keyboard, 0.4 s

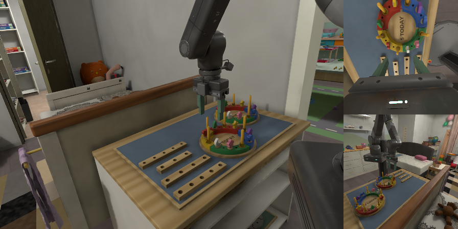R 108 284 654, 0 100 0, 66 0 -75, 69. Base. Camera 439, -3 39 92, 100 9 0

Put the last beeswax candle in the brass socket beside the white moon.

> d15 r57 s36
